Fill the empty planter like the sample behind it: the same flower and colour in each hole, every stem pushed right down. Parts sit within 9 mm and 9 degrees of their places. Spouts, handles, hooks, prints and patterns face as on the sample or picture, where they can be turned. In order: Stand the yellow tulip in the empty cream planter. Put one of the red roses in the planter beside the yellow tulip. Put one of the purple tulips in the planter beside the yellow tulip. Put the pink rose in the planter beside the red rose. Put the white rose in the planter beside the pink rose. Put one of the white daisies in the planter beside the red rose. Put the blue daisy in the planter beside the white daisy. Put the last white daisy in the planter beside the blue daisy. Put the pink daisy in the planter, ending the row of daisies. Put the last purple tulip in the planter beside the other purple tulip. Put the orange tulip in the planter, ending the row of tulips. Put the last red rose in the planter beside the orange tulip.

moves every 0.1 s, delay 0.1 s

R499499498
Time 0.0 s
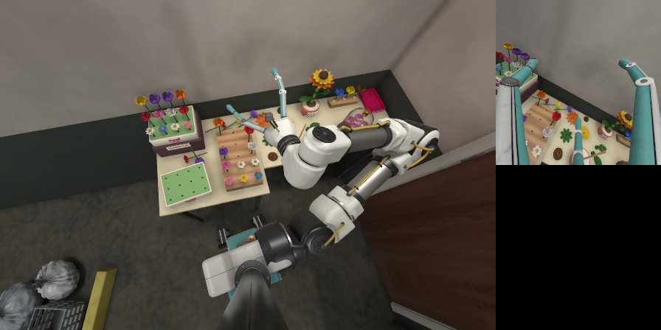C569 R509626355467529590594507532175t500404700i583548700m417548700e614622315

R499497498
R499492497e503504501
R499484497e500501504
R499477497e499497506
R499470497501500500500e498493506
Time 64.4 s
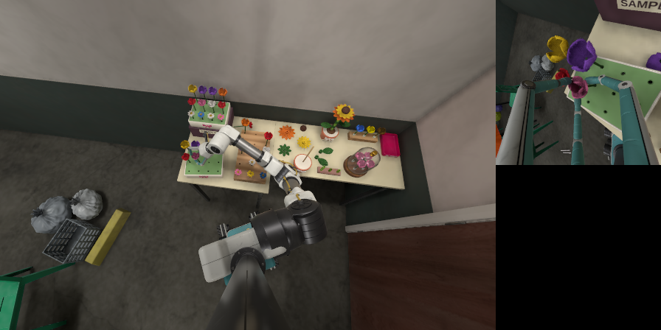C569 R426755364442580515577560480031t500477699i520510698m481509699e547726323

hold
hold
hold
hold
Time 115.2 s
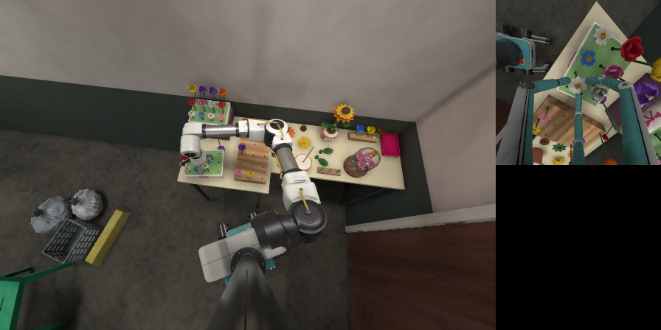C569 R441753349500600510500490600033t500476699i519511699m480512699e530679354

R499508498
hold
hold
hold
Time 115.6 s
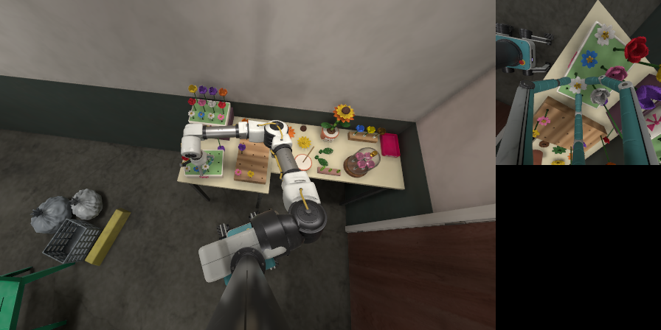C569 R441756348500600509500491600033t500476699i519511699m480512699e530680354

R499505499t501509498i490494497m511493497
R499510499m512493497
R500514499t501511497i488493496m514492496
R500516499t501511497i486492496m515491495
R500517499t501511497m515490495
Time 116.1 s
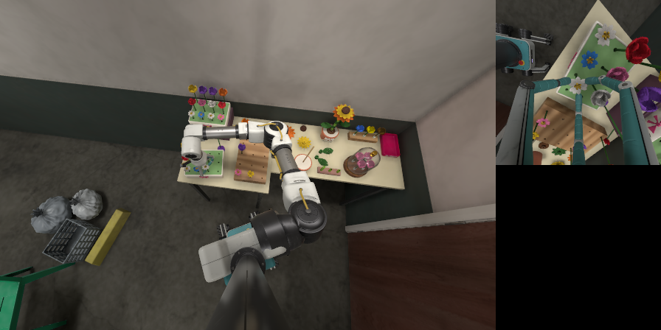C569 R441758349499600509500491600033t500477699i519511698m481512699e529681354

R500518499t501511497m515489495
R500518499t501511497
R500517499
R500513499
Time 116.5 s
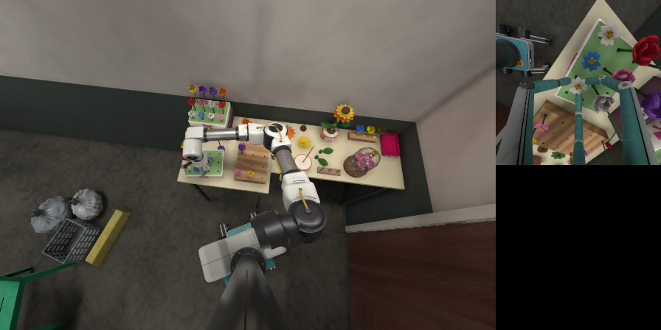C569 R441762349500600509500491600032t500477698i519511698m481513699e529683353

hold
hold
hold
hold
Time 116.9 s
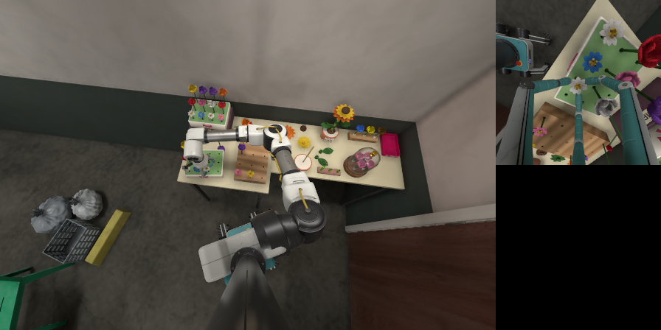C569 R441765349499600509500491600032t500477698i519511698m481513699e529684352

R500502498t501508498i489494497m511492497
R500501498t500503499i496498499m504497499
Rt500499500i501500500m499500500
Rt500499500i501500500m499501500
Rt500498500i502501500m499501500
Rt500497500i502501500m498501500
Rt500494500i505503500m495502500
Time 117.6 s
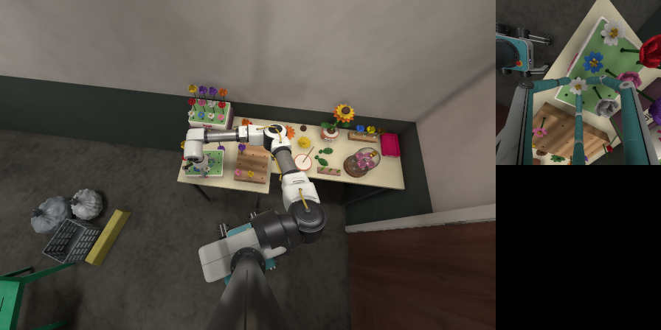C569 R441765348500600509500491600037t500475699i521513699m479514699e529684352

Ri506503500m494502500
Rt500496501i505502501
R499498499t500498501
R499491498m499500500
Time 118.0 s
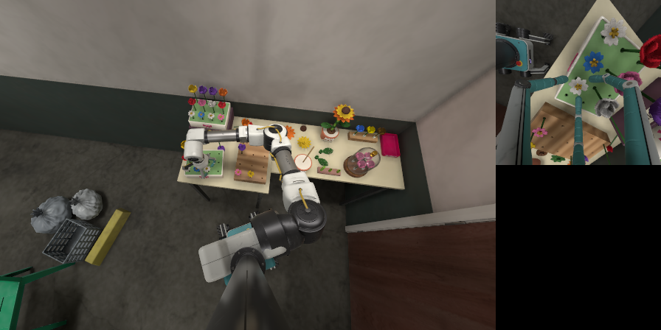C569 R441765348500600509500491600050t500469699i527516699m473516699e529684352

R499482498
R500469496
R502461495
R515457493
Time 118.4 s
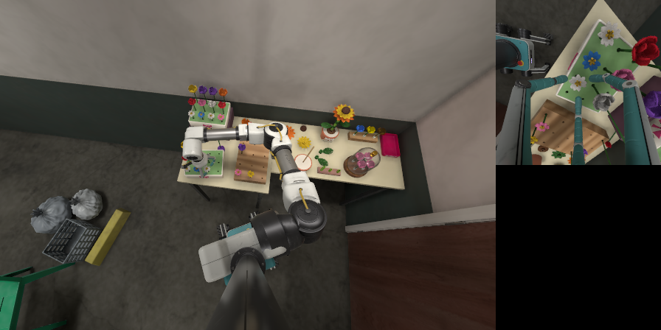C569 R441757348499600509500491600051t500468700i528516700m473516699e530681353

R533459492
R550467491
R562478490
R568489490
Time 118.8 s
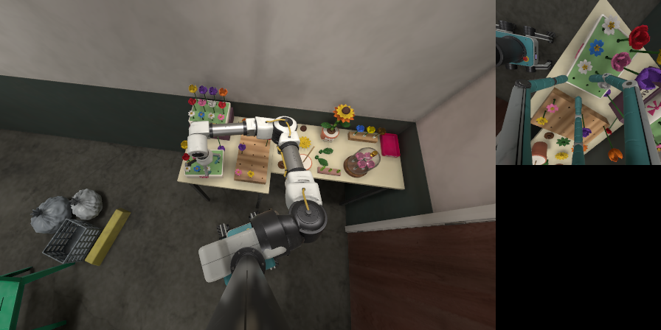C569 R453747346499600510500490600051t500468700i528516700m473516699e538676356

R569496491
R566503492
R560508493499500499500
R547513494
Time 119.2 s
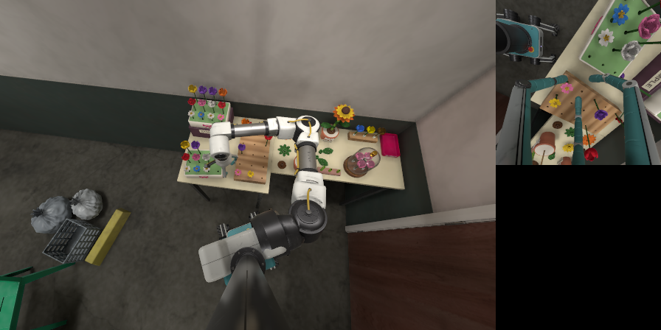C569 R474746343499600510500490600051t500468700i528516700m473516699e559674355

R533516496
R518514497
R508510499
R502505499500500500500
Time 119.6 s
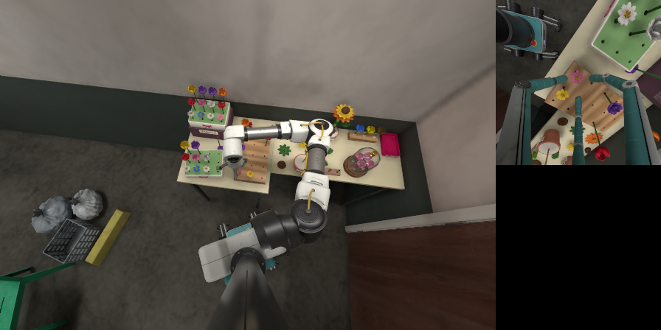C569 R485751342499600509500491600051t500468700i528516700m473516699e572675351

R500502499
hold
hold
R499507499
R499514499
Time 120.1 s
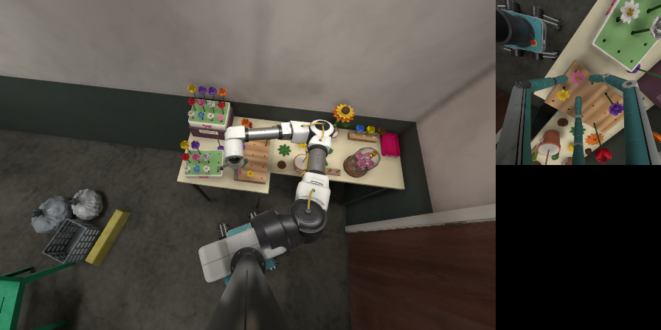C569 R485752342499600509500491600051t500468700i528516700m473516699e573676351

R499522499
R499525500501500499500
R499526500
R499525501
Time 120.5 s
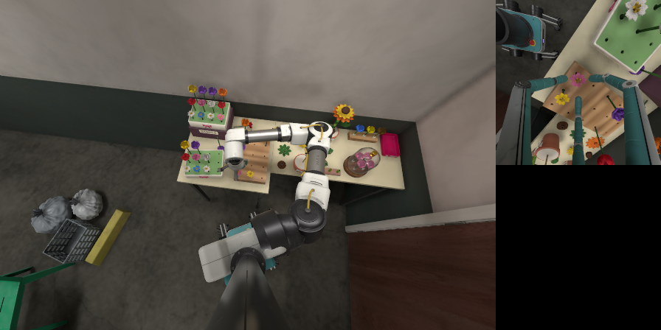C569 R485758342500600509500491600051t500468700i528516700m473516699e573678350

R499520501
R500516500
R500509499
R499504499
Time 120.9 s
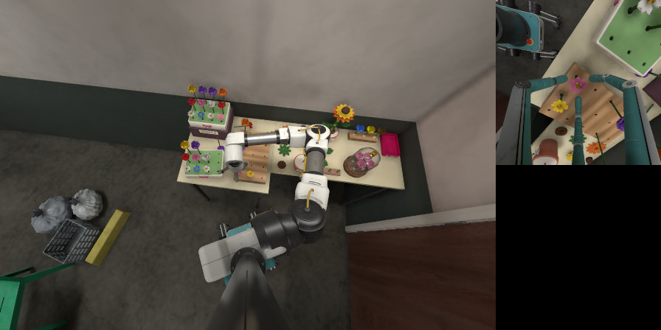C569 R485766343500600509500491600051t500468700i528516700m473516699e572681349

hold
hold
hold
Rt500503500i497499500m502499500
Rt500505500i495497500m504498500
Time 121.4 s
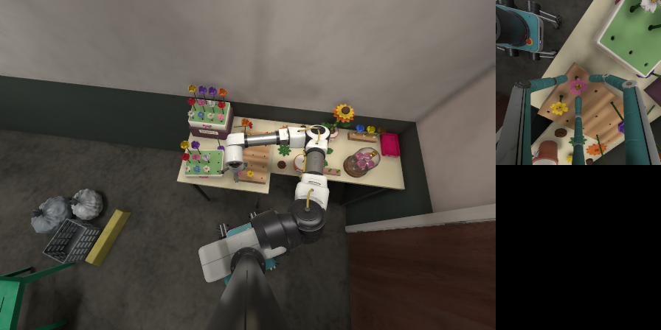C569 R485767343500600510500490600050t500468700i528516700m473516699e572682349

Rt500505500
Rt500505500i495497500m504498500
Rt500505500i495497500m504498500
Rt500505500i495497500m504498500
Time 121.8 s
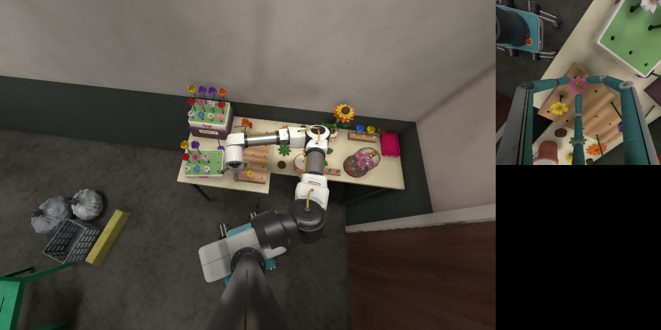C569 R485767343500600510500490600038t500475699i522512700m477514699e572682349

Rt500501500i499500500m504497500
Rt500504499i495497498m504497499
Rt500508497i489494496m509494497
Rt500510497i487492496m511493496
Ri488493496m512493496
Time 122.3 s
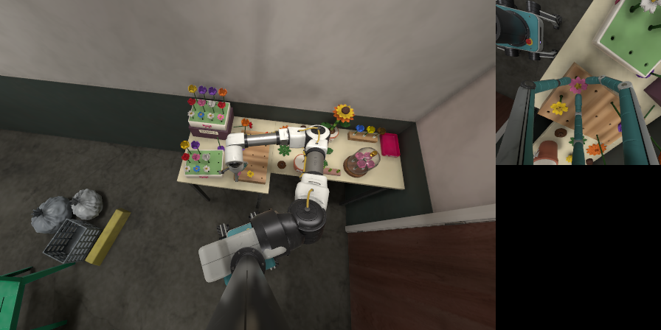C569 R485767343500600510500490600034t500477699i520511699m478513700e572682349

hold
Rm512493496
Ri488492496
R500497499t500510497m513493496
R500489499
R500478499i487492496m513492496
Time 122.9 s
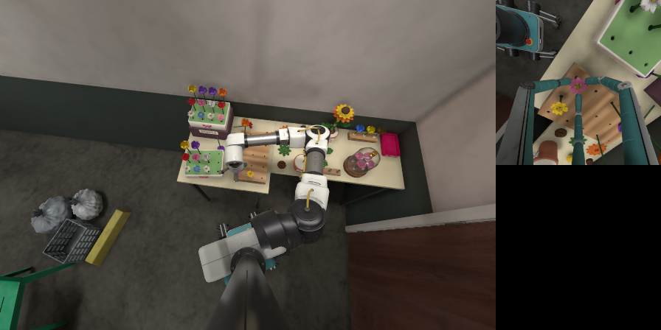C569 R485767343500600510500490600033t500477699i519511699m479513699e572682349

R499464499
R497454499
R483450501
R467453503
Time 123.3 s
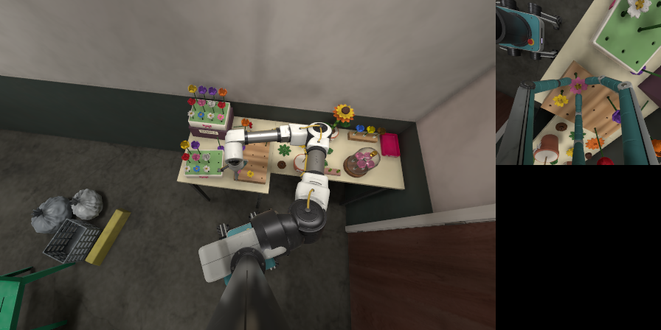C569 R485757343500600510500490600033t500477699i519511699m479513699e572678350

R450465506
R440479508
R438494508501500500500
R442506507
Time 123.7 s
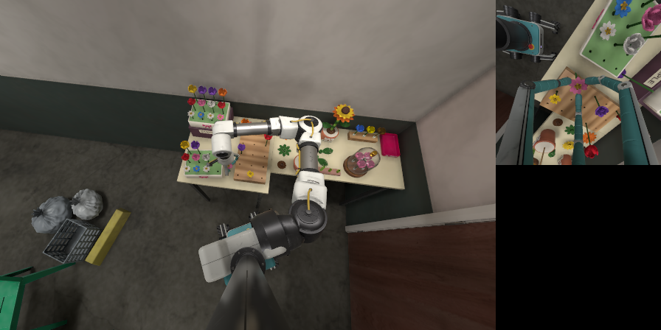C569 R472745345500600509500491600033t500477699i519511699m479513699e558674355

R457515505
R473519502
R487516501
R495511500
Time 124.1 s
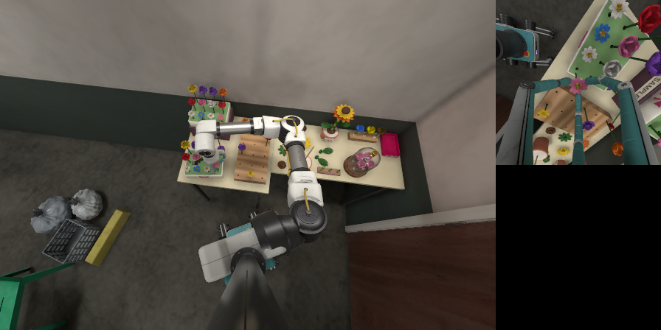C569 R457749348500600510500490600033t500477699i519511699m479513699e544676356

hold
hold
R500500498
hold
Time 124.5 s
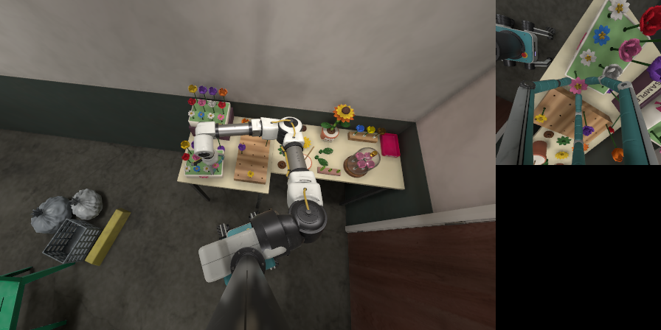C569 R456752348500599510500490599033t500477699i519511699m479513699e543677355

hold
hold
R500502499m513491496
R500505499501500500500
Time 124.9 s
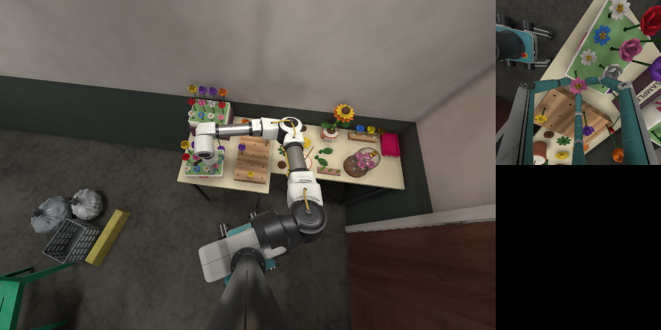C569 R456752348500599510500490599033t500477699i519511699m479513699e543677355

R500508498
R500508498
R499508498
R499507499
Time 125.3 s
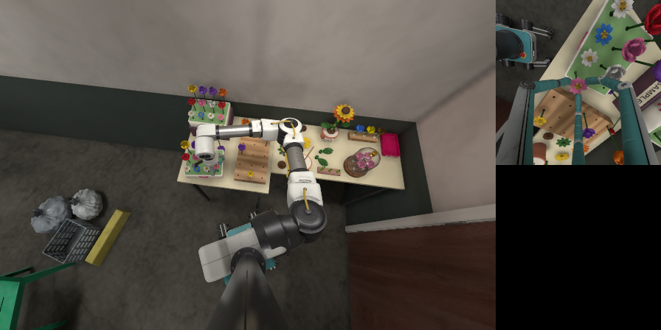C569 R456754348500599511500489599033t500477699i519511699m479512699e543678355

R499505499
hold
hold
hold
hold
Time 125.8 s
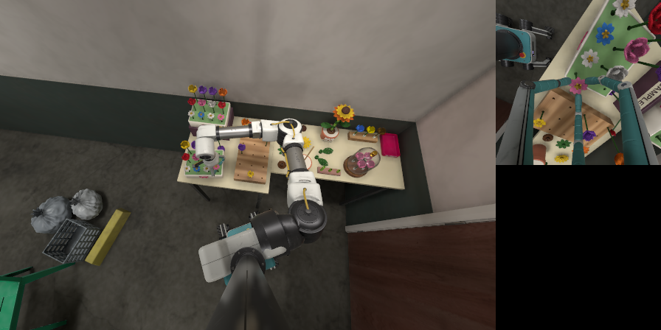C569 R456756348500599511500489599033t500477699i519511699m479512699e543679355

hold
R500500499
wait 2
R499505499t500511497i486491495m515490494
R499509498i485491495
R499513498e501510497
R500515499
R500516499
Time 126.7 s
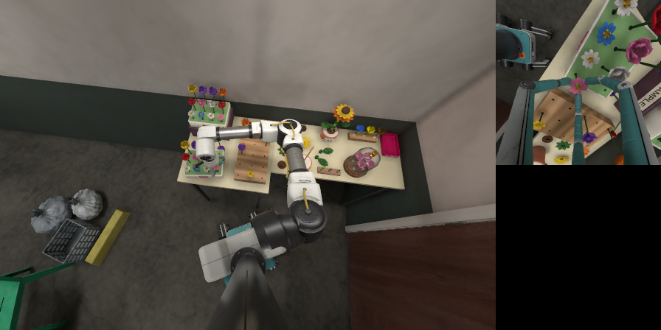C569 R456758348500599511500489599032t500477699i519511699m479512698e543680355

R500515499
R500515499
R500515499
hold
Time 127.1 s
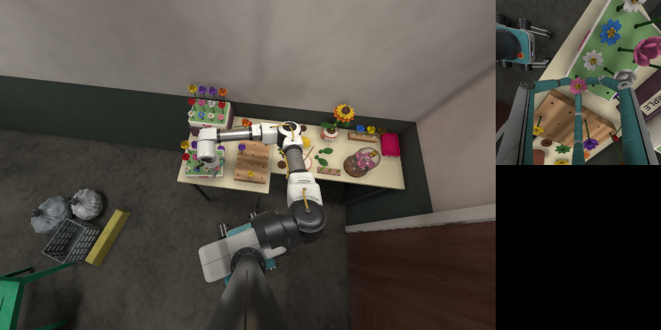C569 R456763348500599511499489599032t500477699i519511699m479512698e543683354

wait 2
Rt500508498i489493497m511492497
Rt500503499i496498499m504497499
R500501499t500499500i501500500m499500500
Rt500499500i501501500m499501500
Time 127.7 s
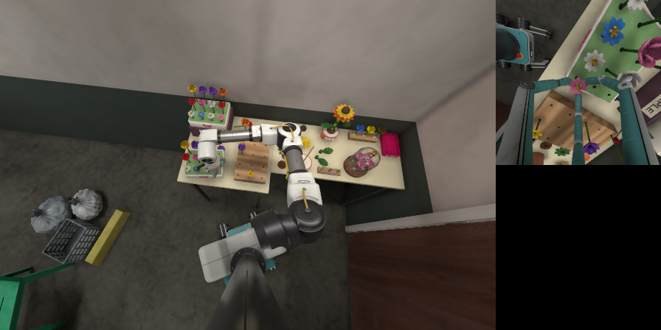C569 R456765349499599511499489599034t500477699i519511699m479513699e543684354

Rt500498500i501501500m499501500
Rt500498500i502501500m498501500
R499499498t500494500i506503500m495503500
Rt500494500i507504500
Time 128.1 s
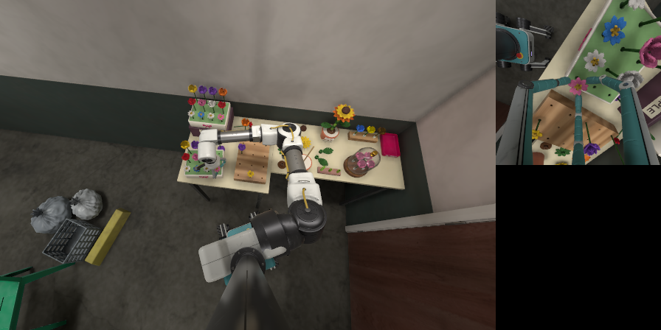C569 R456765348500599511500489599039t500474699i522513699m477514699e544684353

Rt500495501m497502501
Rm498500501
Rt500499501m499500501
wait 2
R499490498
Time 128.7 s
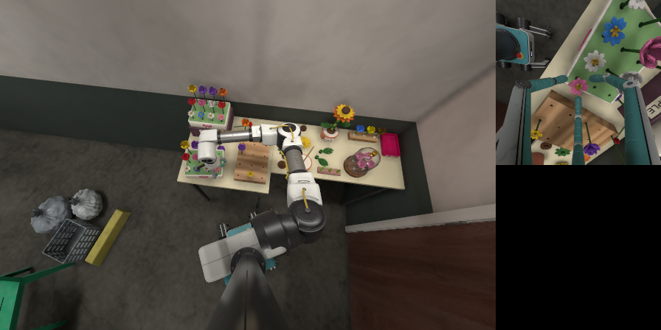C569 R456765348500599511500489599051t500468700i528516699m472516700e543684353

R499480496
R499467495
R500459497
R502455511498498502500
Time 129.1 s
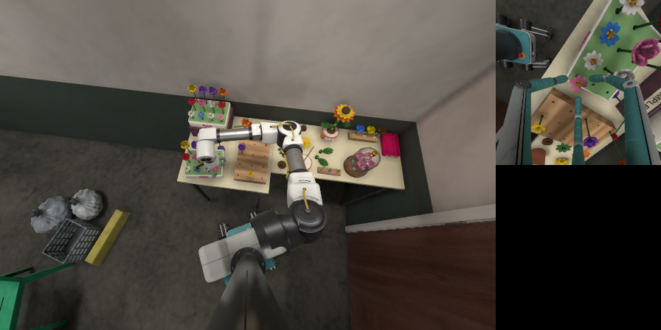C569 R456759347499599511500489599051t500468700i528516699m472516700e543682354

R504457529496496504500
R507464548495496505500
R508473560496496506500
R507481567496496506500
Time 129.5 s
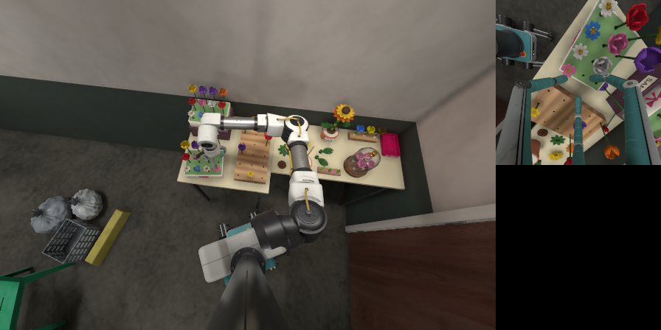C569 R457746357495600507496493600051t500468700i528516699m472516700e548675356

R507488569497496505500
R506495567497496505500
R505501562497496505500
R503507549497497505500
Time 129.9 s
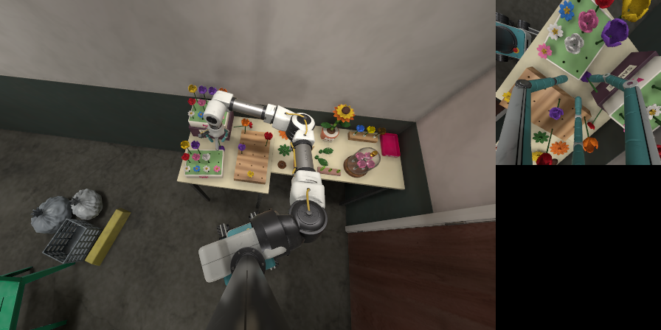C569 R459742379489599502492497600051t500468700i528516699m472516700e553672356

R502512534498497505500
R500511519499498504500
R499508508
R499504502500499501500
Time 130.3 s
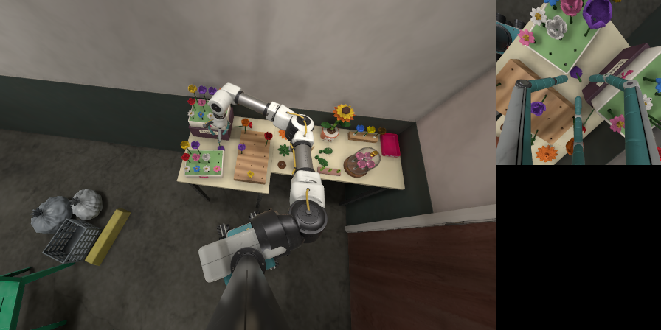C569 R459746391484599498489500599051t500468700i528516699m472516700e553673355

hold
hold
hold
hold
R498506498t500506500i496497501m505497500
